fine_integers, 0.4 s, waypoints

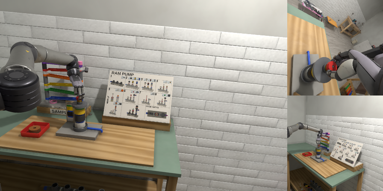R 473 -355 228, 1 0 -100, -98 -18 -1, 27, tips 12 21 104, 20 59 105, 5 61 105, -8 34 51. Base. Camera -521 -266 611, 85 -40 -34, -40 -91 9
47278,-35546,22804,-24052,20112,-90,2650,1250,2086,10403,2003,5906,10509,500,6087,10513,-836,3372,5066,0,0,0

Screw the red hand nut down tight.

47274,-35493,22784,-10271,29632,-99,1163,1351,3445,10068,1913,5016,10319,510,5145,10272,-835,3474,4769,3,5,3
